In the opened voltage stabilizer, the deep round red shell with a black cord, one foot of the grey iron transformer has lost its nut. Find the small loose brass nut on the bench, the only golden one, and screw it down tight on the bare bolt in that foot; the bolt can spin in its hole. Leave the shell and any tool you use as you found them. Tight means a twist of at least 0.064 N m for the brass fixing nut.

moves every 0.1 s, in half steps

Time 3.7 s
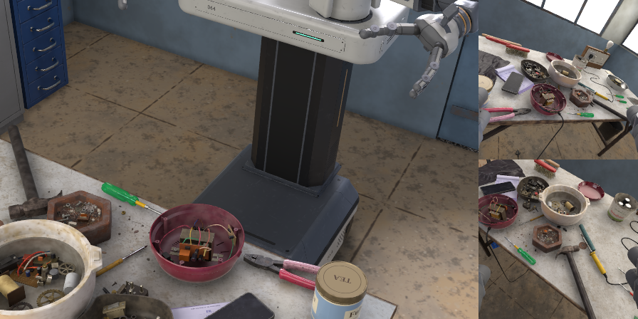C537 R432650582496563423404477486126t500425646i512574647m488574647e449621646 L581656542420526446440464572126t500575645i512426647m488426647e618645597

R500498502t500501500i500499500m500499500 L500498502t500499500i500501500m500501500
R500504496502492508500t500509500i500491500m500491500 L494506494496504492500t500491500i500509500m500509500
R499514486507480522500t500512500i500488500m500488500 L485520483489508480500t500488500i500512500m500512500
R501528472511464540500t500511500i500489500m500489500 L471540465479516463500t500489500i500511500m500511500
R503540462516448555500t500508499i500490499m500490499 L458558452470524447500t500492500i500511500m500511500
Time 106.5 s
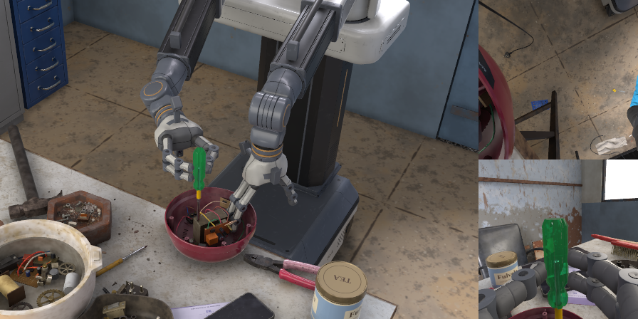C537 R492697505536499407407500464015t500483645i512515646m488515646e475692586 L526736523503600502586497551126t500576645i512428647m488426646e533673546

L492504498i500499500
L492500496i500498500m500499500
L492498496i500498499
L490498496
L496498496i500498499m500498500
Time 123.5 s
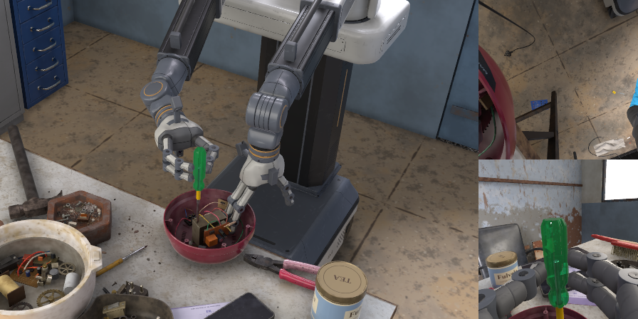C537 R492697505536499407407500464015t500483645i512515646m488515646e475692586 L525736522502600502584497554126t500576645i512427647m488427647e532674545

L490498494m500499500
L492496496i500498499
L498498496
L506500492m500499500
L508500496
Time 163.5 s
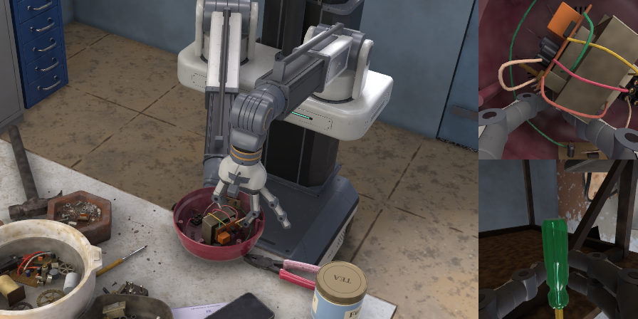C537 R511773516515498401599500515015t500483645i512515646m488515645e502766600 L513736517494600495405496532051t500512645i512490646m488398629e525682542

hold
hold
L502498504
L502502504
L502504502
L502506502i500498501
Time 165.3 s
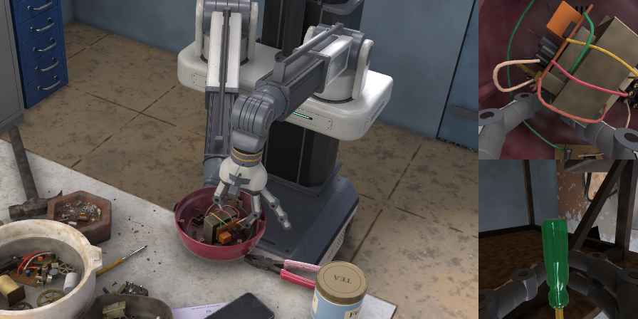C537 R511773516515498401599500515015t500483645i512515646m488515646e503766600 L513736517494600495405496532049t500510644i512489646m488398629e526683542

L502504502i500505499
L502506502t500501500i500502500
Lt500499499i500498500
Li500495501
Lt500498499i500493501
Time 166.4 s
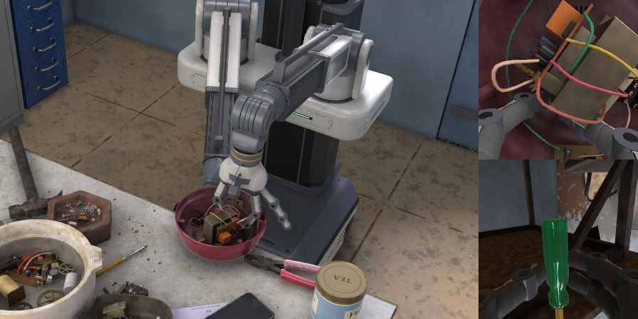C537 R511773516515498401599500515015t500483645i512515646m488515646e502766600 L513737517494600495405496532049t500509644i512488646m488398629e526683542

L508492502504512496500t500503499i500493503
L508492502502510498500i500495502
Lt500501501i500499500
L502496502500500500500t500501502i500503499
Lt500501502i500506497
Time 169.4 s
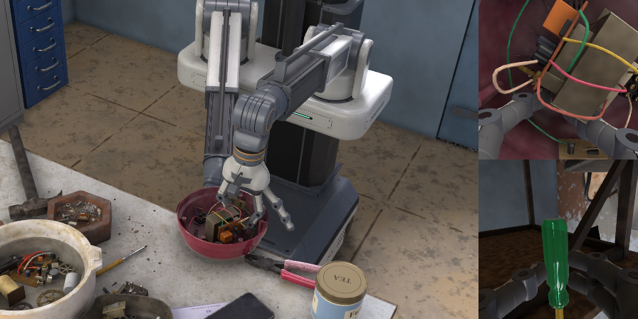C537 R511773516515498401599500515015t500483645i512515646m488515646e502766600 L515736517496600497409498540054t500513645i512486648m488398629e526682542

L504510500
Li500494501
L502506500i500496501
Li500498500
Li500499500
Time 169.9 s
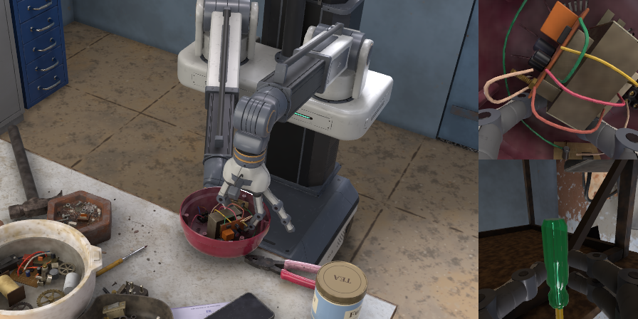C537 R511773516515498401599500515015t500483645i512515646m488515646e503766600 L515737517496600497408498540054t500513645i512486647m488398629e527683541

Li500501500
hold
hold
Li500498501
Li500497502
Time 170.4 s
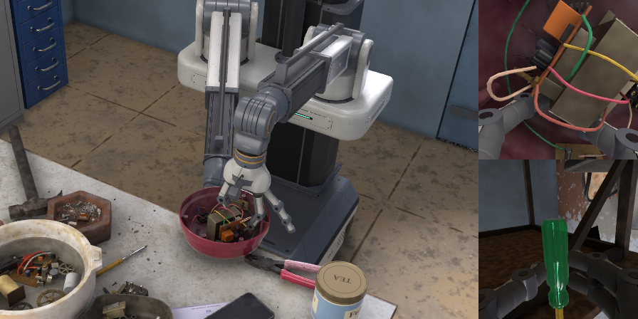C537 R511773516515498401599501515015t500483645i512515646m488515646e503766600 L515737517496600497408497540052t500513645i512489646m488398629e527683541

Li500495502
L500496502i500494503
L500490502i500492503
L500484502i500491503
L500480502
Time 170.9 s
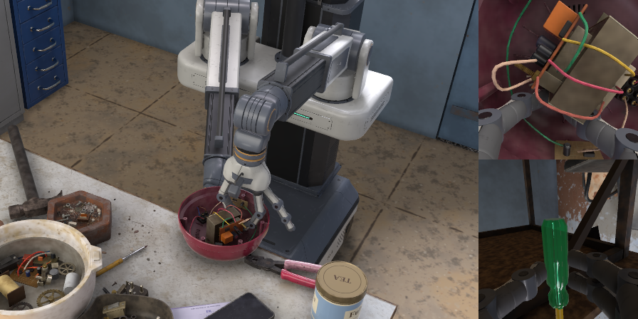C537 R511773516515498401599500515015t500483645i512515646m488515646e502766600 L515735517496600497408497540055t500513645i512483649m488398629e527682541

L500484502i500495500
L500490502i500503498
Li500506498
hold
Li500504499
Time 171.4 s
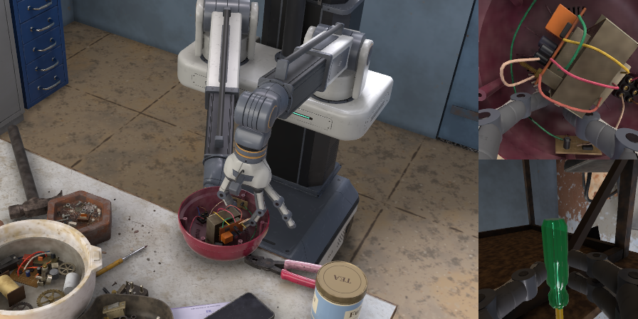C537 R511773516515498401599500515015t500483645i512515646m488515646e503766600 L515734517496600498408497540054t500513645i512485647m488398629e527680541

Lt500498500i500509498
hold
hold
hold
hold
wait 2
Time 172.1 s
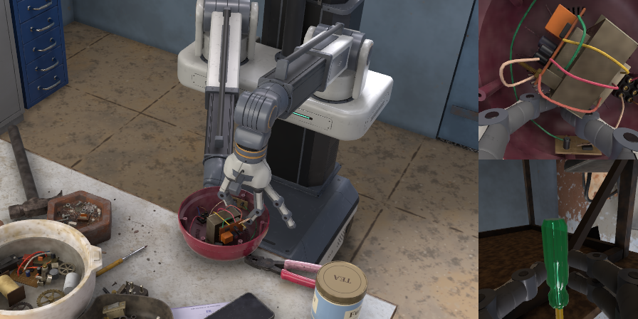C537 R511773516515498401599500515015t500483645i512515646m488515646e503766600 L515734517496600498408497540048t500511645i512494645m488398629e527680541

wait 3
L502498502500504500500t500499500
L502498500502506498500
L506498498502510496500
L506498498502514496500
L502498498502512498500
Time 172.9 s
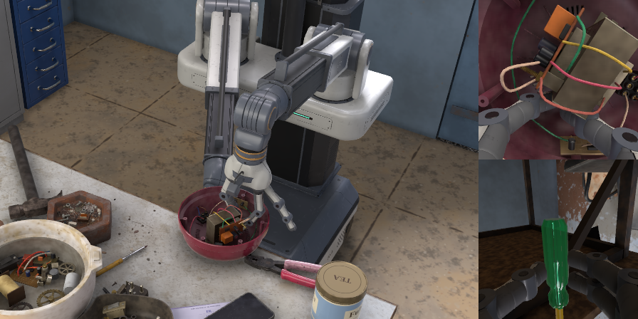C537 R511773516515498401599500515015t500483645i512515646m488515646e502766600 L516734516497600499411498546047t500510645i512494645m488398629e527680540

L498498496502506498500
L494496496
L492496496
L492496498t500498498
L492498498498500500500t500496496
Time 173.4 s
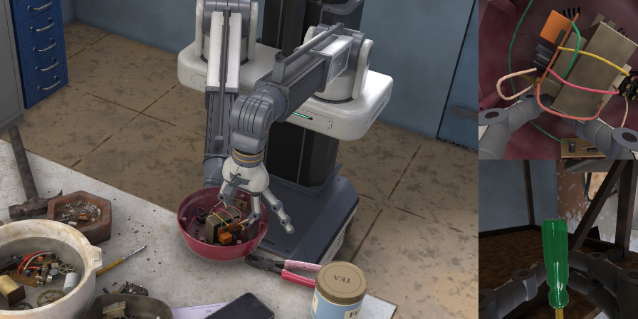C537 R511773516515498401599501515015t500483645i512515646m488515646e503766600 L515734515498600500413498548047t500510645i512494645m488398629e525680538

hold
L500498502t500496496
Li500501500
Lt500498499
Lt500502503
Lt500503504
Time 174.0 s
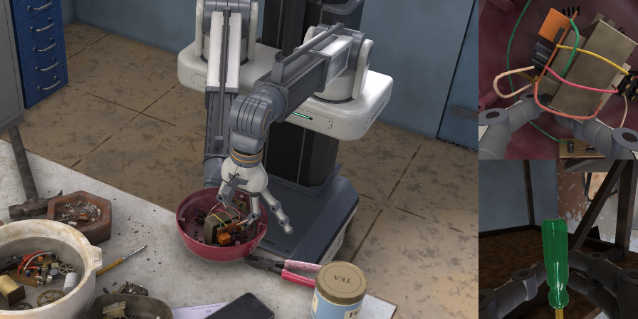C537 R511773516515498401599500515015t500483645i512515646m488515646e502766600 L515734515498600499413499548043t500506642i512494645m488398629e525680538

Lt500503503
hold
Lt500502500i500498501
hold
Lt500502500
hold
Lt500501501
Lt500501501
Lt500501501
Lt500501501
hold
Lt500501500
Lt500501500
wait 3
R502496502 L502496502500502500500
R504496500
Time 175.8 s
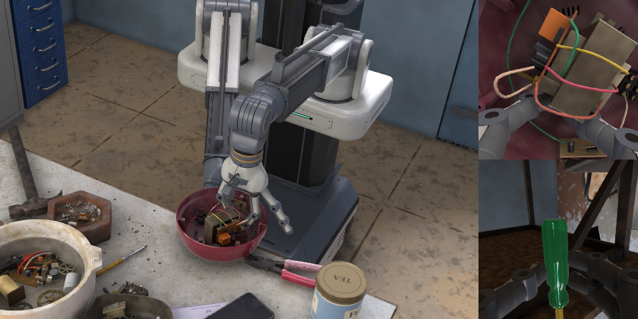C537 R511773516515498401599501515015t500483645i512515646m488515646e503766600 L515734515498600499413499549050t500512645i512492646m488398629e525680538

R506498498 L504496500500502500500
R508498498 L504496500500502500500
R510496498
R510494500
R508494500
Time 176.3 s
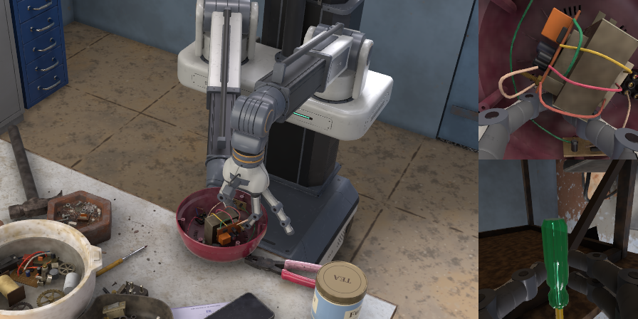C537 R513773515515498401599500515015t500483645i512515646m488515646e504766599 L515734515498600500413499550050t500512645i512492646m488398629e525680538

hold
R502496500
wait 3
L500498502
L500500502
R500494502 L502502502
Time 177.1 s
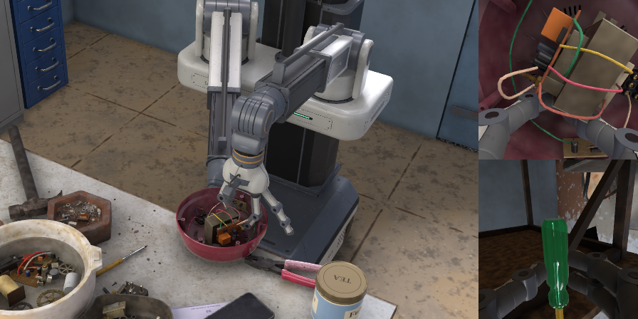C537 R513773515515498401599500515015t500483645i512515646m488515646e505765599 L515735515498600500413499550050t500512645i512492646m488398629e525681538

L502502504
L502502504
R502492502 L500502502
R502490502
L500500502
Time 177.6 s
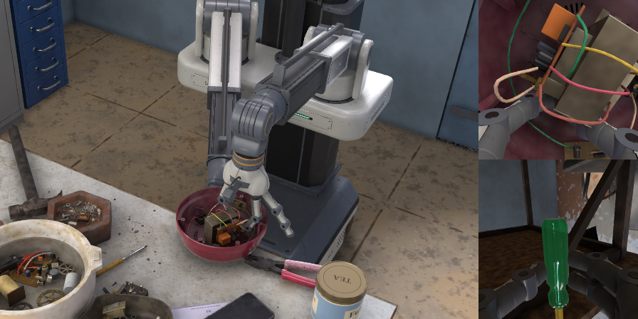C537 R513773515515498401599500515015t500483645i512515646m488515646e505765599 L516736515498600500413499550050t500512645i512492646m488398629e525682538

R500490502
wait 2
Lt500498499
Ri500484493m500485494 Lt500496498i500499501
R500496502
R500498502 Lt500496498i500498501
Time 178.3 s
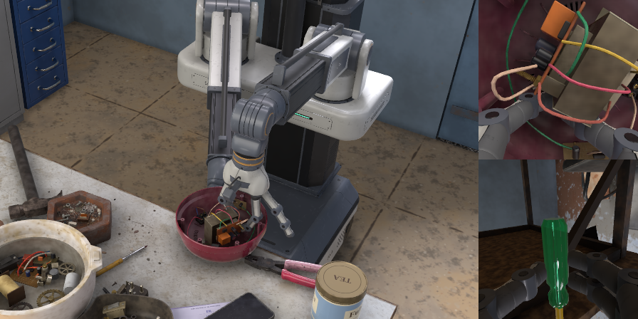C537 R513773515515498401599500515015t500483645i512515646m488515646e505765599 L516736515498600500413499550047t500509644i512492647m488398629e525682538

R500500502 Lt500497498
Lt500501501i500499500
Lt500504502i500501500
hold
R500496502
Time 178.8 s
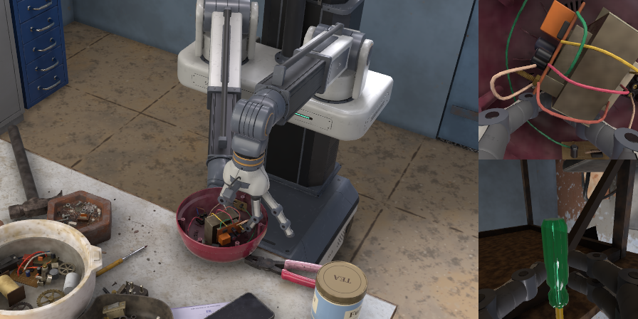C537 R513773515515498401599500515015t500483645i512515646m488515646e505765599 L516736515498600500413499550049t500511645i512492647m488398629e525682538

hold
hold
R500498502 Lt500501501
R500500502
hold
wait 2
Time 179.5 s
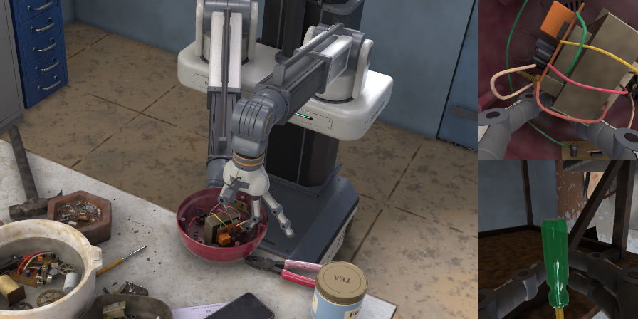C537 R513773515515498401599500515015t500483645i512515646m488515646e505766599 L516736515498600500413499550050t500512646i512492647m488398629e525682538

R500498500 Lt500499499
Lt500497498
R500496500 Lt500498499
Lt500501500
Lt500502501
hold
Lt500501501
hold
R500494502
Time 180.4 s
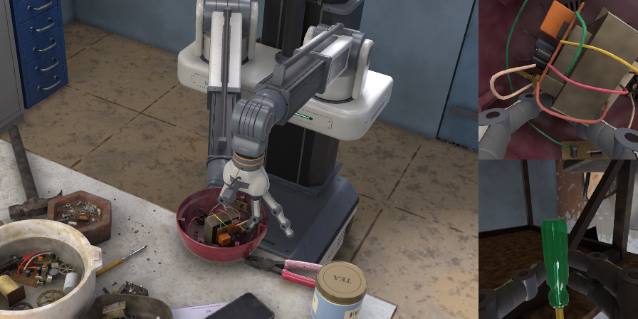C537 R513774515515498401599500515015t500483645i512515646m488515646e505766599 L516736515498600500413499550050t500512645i512492647m488398629e525682538

hold
R502492500
hold
R500492502
hold
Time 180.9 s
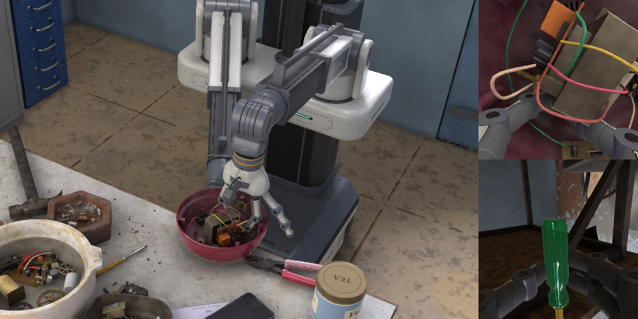C537 R513773515515498401599500515015t500483645i512515646m488515646e505765599 L516736515498600500413499550050t500512646i512492647m488398629e525682538

R500494502
hold
Lt500500499
Lt500501500
hold
L502496500500502500500
L502498500t500500501
L500500500500502500500
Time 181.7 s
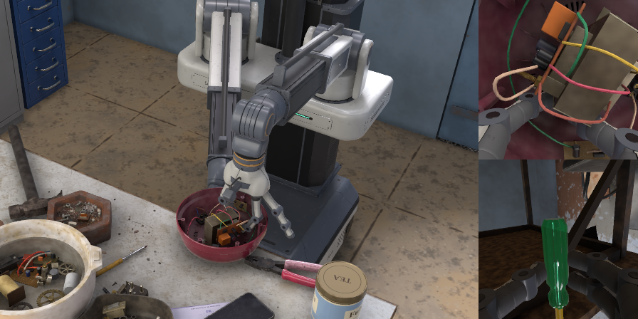C537 R514773515515498401599500515015t500483645i512515646m488515646e505765599 L516736515498600500414499551051t500513646i512492647m488398629e526682538

L500502502t500499500
R500494502 L500502502t500499499
R500492502 L500502502t500498498i500500499
Lt500497497
Lt500497496i500499499
L500500502t500497497i500499500
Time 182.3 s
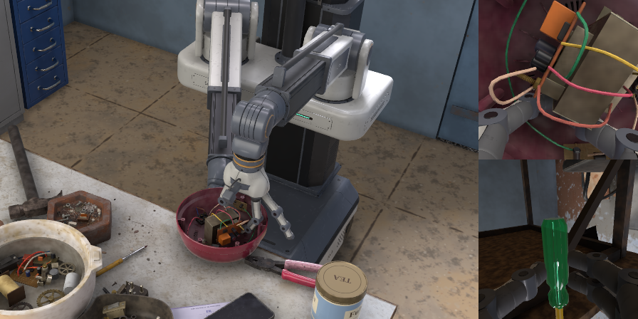C537 R514773515515498401599500515015t500483645i512515646m488515646e505765599 L516737514498600500414499551047t500510642i512492645m488398629e526682538

L500500502i500498501
Lt500498501i500498503
Lt500481490i500514493
hold
Lt500485491i500512493
hold
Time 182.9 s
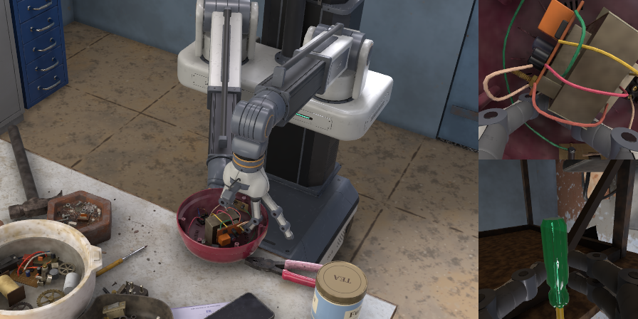C537 R514773515515498401599500515015t500483645i512515646m488515646e505765599 L516737514498600500414499551042t500504641i512493645m488398629e525682538

Li499512494
Li499512494
Li499512494
Lt500488492i499512495
Li499512495
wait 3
R502494500 L502496502
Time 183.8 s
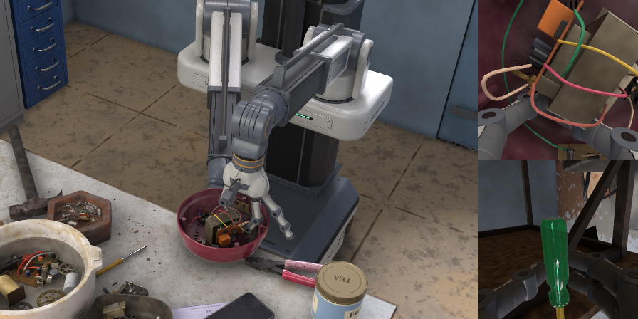C537 R514773515514498401599501514015t500483645i512515646m488515646e505765599 L516737514498600500414499551042t500504641i512492645m488398629e525682538

R502496498 L502494502
R504496498 L502490502
L500488502
R502496500
hold
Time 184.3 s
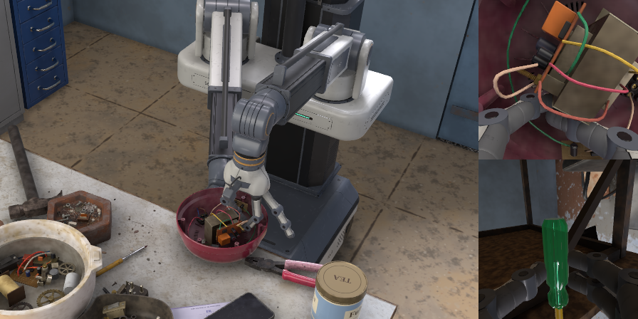C537 R514773514515498401599500515015t500483645i512515646m488515646e505765598 L516735514498600500414499551034t500498637i512495644m488398629e526681537

hold
hold
hold
hold
Lt500503502i500497502
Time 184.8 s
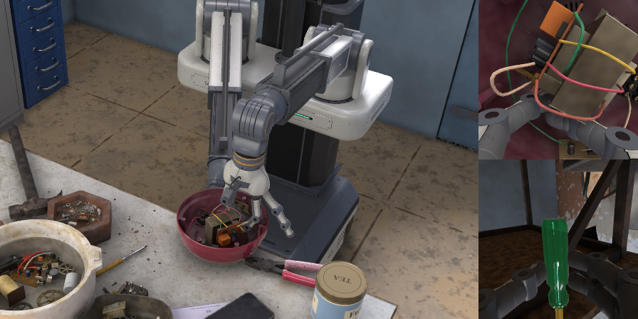C537 R514773514515498401599500515015t500483645i512515646m488515646e505765598 L516735514498600500414499551034t500497637i512495644m488398629e525681537

Lt500509504
Rt500524488i500485494m500485495 Li500497502
hold
Li500499501
hold
Lt500501501
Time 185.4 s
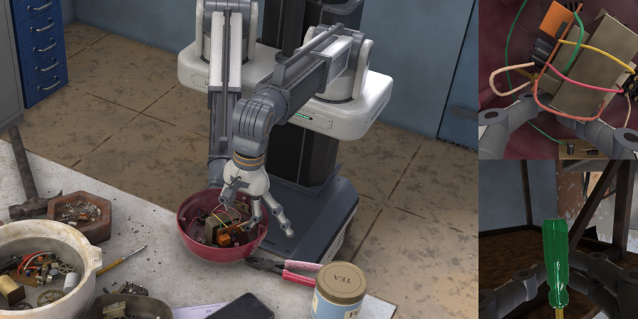C537 R514773514515498401599500515015t500483645i512515646m488515646e505765598 L516735514498600500414499551047t500509643i512492647m488398629e525681537

Lt500502502
Lt500503503
hold
Lt500502502
hold
Lt500501501
Lt500503501
hold
Lt500503500
Lt500502500
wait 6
L502496500498504500500
L504498498498506500500
L504500498
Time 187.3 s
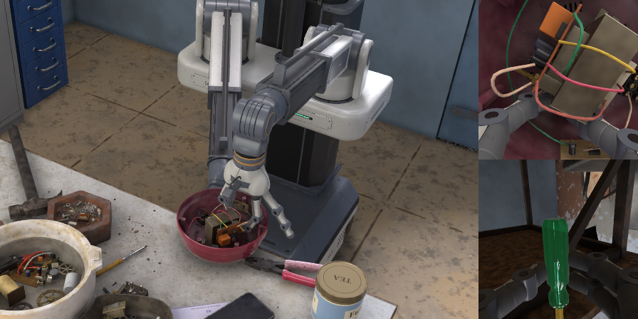C537 R514773514515498401599500515015t500483645i512515646m488515646e505765598 L516735514498600499415499553052t500514645i512492647m488398629e526681537

L502502500
hold
L500500502
L500502502t500498500
R500494502 L500504502t500497499
L500506502t500496499
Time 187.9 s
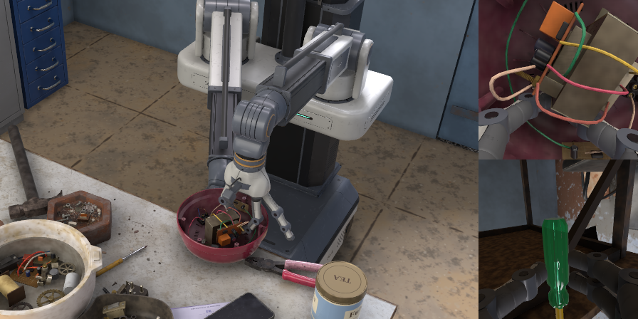C537 R514773514515498401599500515015t500483645i512515646m488515646e505765598 L516736514498600499415499553050t500512644i512492647m488398629e526682537

L502508500t500496499
R500492500 L502508500498500500500t500497499
L500506502t500501500
Lt500503501i500497502
R500492502 L500506502t500504501i500496503
hold
Lt500502500i500495504
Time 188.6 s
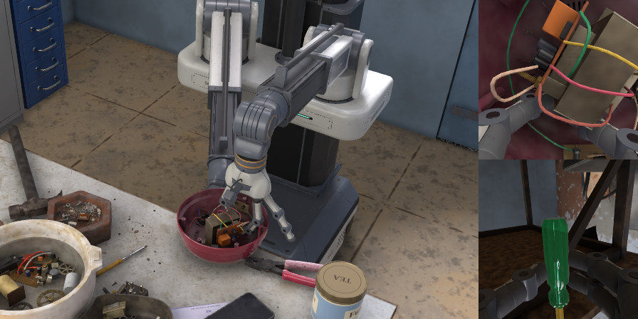C537 R514773514515498401599500515015t500483645i512515646m488515646e505765598 L517737514498600498415499553049t500513644i512495646m488398629e526683538

Lt500500499i500493504
Lt500490498i500493503
Lt500492500
Li500492502
Rt500523489i500484494m500484494 Lt500494500
Lt500493499i500495501
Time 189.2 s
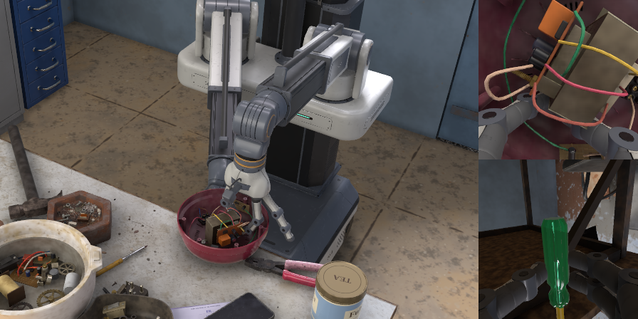C537 R514773514515498401599500515015t500483645i512515646m488515646e505765598 L516737514498600498416499554044t500506644i512491646m488398629e526683538

Lt500493498i500499501
Lt500494496i500503501
Lt500499497i500507500
Lt500504498i500508500
Lt500505498i500509499
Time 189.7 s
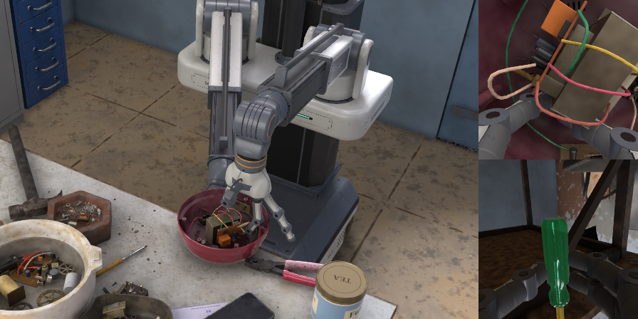C537 R514773514515498401599501515015t500483645i512515646m488515646e505765598 L517737513498600498415499553044t500507643i512494646m488398629e526683538

Lt500503498i500508499
Lt500498498i500505499
Lt500492498i500501499
Lt500488498i500496500
Lt500498499i500493500
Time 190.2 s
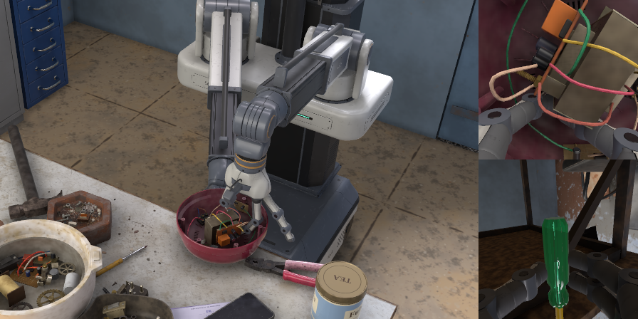C537 R514773514515498401599500515015t500483645i512515646m488515646e505765598 L516737514498600498416499553043t500507642i512494645m488398629e526683538

Lt500504498i500492500
Lt500510499i500494501
Lt500510499i500494503
Lt500511500i500498503
Lt500509501i500501502
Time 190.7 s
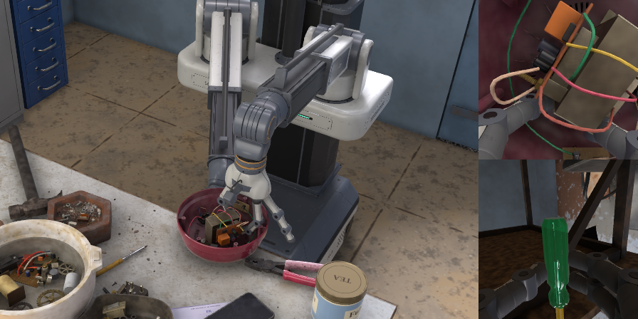C537 R514773514515498401599500515015t500483645i512515646m488515646e505765598 L516737514498600498415499553052t500516640i512495644m488398629e526683537

Lt500505502i500502502
Lt500498503
Lt500498502i500498503
Lt500499502i500494504
hold
Li500494502
Lt500500501i500490502
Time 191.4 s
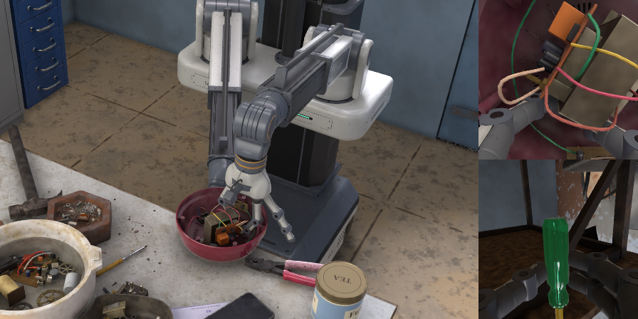C537 R514773514515498401599500515015t500483645i512516646m488515646e505765598 L516737514498600498415499553051t500516643i512498644m488398629e526683538

Li500489502
Lt500501502i500488503
R500492502 L500506502i500487504
R500490502 L500508502i500489505
L500512502
R500490502
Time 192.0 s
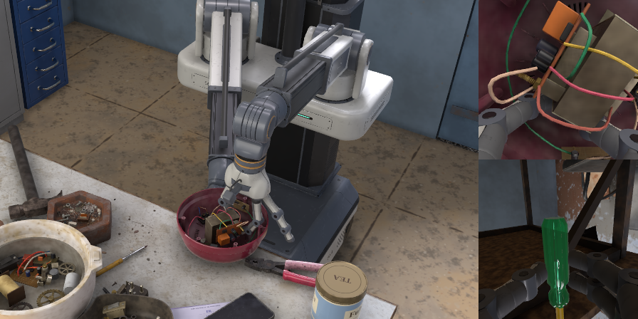C537 R514773514515498401599500515015t500483645i512515646m488515646e505765598 L516737514498600498416499554049t500512642i512493644m488398629e526683538

Li500502502
Rm500483493 Li500504501
Li500506501
L498514504
Lt500495501i500506499
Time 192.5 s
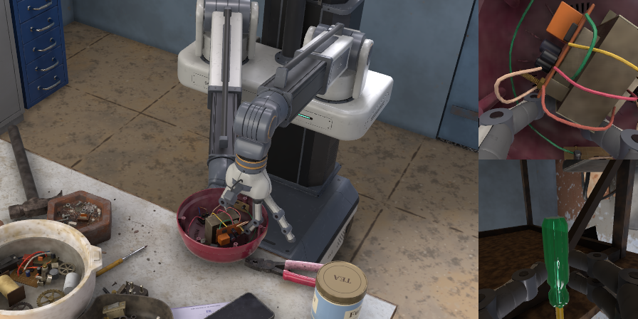C537 R514772514515498401599500515015t500483645i512515646m488515646e505765598 L517737513497600498415499553049t500514643i512498645m488398629e527683537

Lt500490500i500505497
L498514504t500489500i500504496
Lt500488498i500502497
Lt500489497i500503497
Lt500491496i500506495
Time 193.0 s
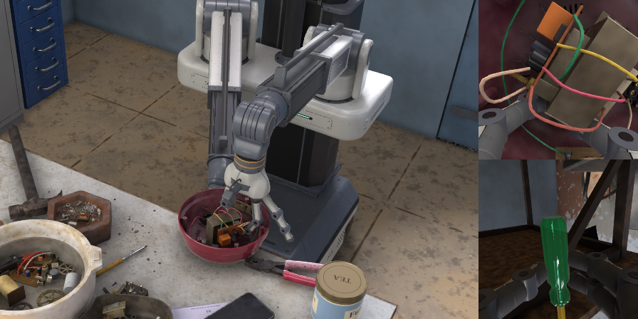C537 R514772514514498401599500514015t500483645i512515646m488515646e505765599 L516737514497600498416499554042t500504643i512492644m488398629e526683538

R500492500 Lt500496496i500511494
Lt500503498i500514494
Lt500509500i500512496
Lt500509500i500510498
Lt500507500
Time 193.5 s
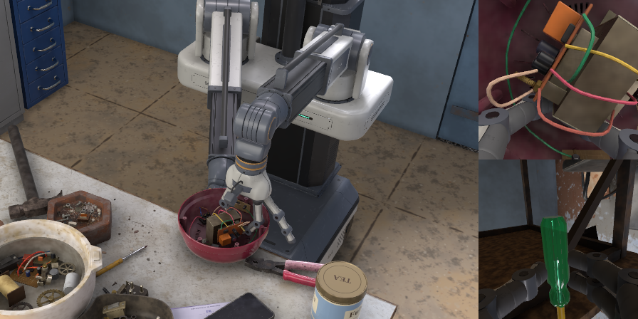C537 R514772514515498401599500515015t500483645i512515646m488515646e505764598 L517738513498600498415499553045t500510639i512499642m488398629e527683537

Lt500503500i500507500
R500492502 Lt500496501i500505501
Lt500493501i500502502
Lt500493500i500498503
R502492502 Li500496502
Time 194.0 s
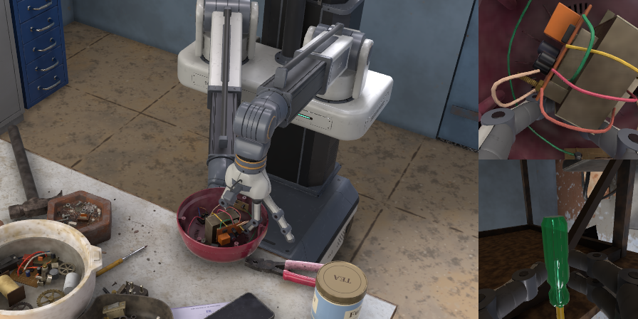C537 R514772514515498401599500515015t500483645i512515646m488515646e505765598 L516737514497600498415499553044t500510641i512499644m488398629e526683538

L500514502i500494501
R502490502 L500516502i500493500
L500518502i500493500
Li500494501
L502516502i500497503
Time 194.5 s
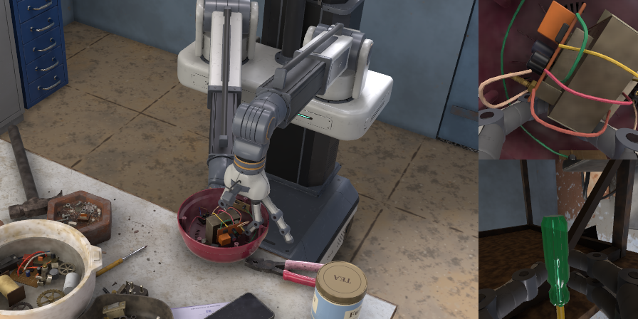C537 R514772514514498401599500514015t500483645i512515646m488515646e505764599 L516738514497600498416498553043t500506639i512494641m488398629e526684538

Li500503502
Li500507501
Li500507500
Li500507500
R500492500498496502500 Li500507500
R500492500498490502500 Li500507500
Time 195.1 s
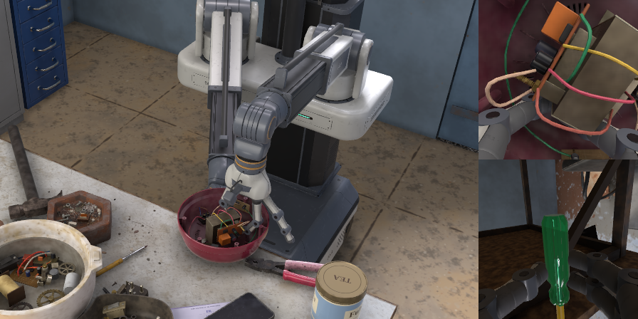C537 R514772514515498401599500515015t500484645i512515646m488515646e505764598 L516738514497600498415499553044t500508640i512497643m488398629e527683538

R498492500498486500500 Li500507500
R500492502500484500500t500521490i500483493 Li500506500
R498492500500486500500 Li500505500
R498492500500486500500 Li500504500
R498492500498486500500 Li500502500
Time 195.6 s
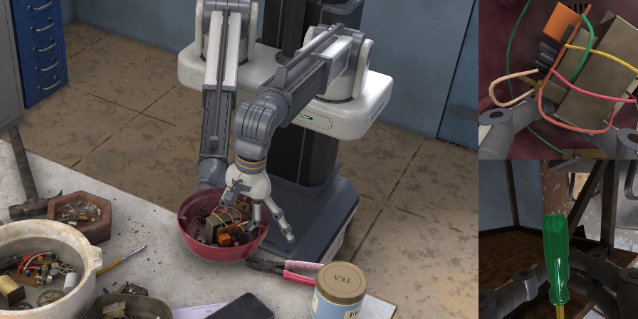C537 R514772514527498404596500527014t500483645i512515646m488514646e499764597 L516738514497600498415499553044t500509641i512499643m488398629e527683538

R498492500498484500500 Li500501500
R500492500498484500500 Li500500499
R500494500500486502500 Li500499499
hold
Li500501501
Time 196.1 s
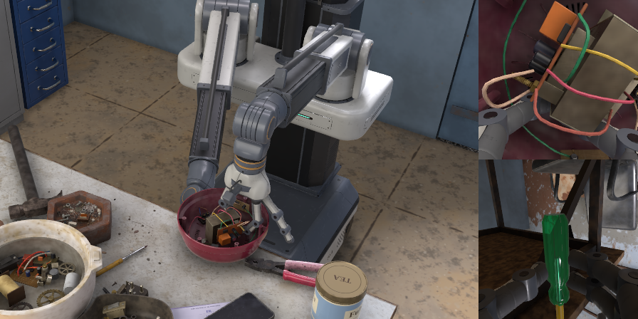C537 R514772514537498407593501537014t500484645i512515646m488514646e493764595 L516738514497600498415499553043t500507639i512496642m488398629e526684538

Li500503502
Li500506501
Li500507500
R500492500498496500500 Li500507500
R500492500498488500500 Li500507500
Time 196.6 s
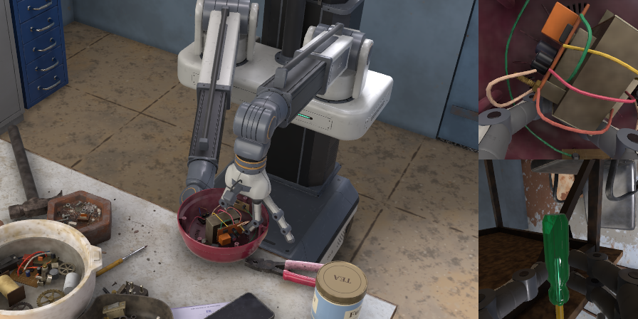C537 R514772514539498408592501539014t500484645i512515646m488514646e493765594 L516738514497600498415499553044t500509640i512498643m488398629e526683538

R498492500498484500500
R498492500500482500500 Li500505500
R498492500500482500500 Li500504500
R498492500500482500500 Li500502500
R498492498498482500500 Li500501499
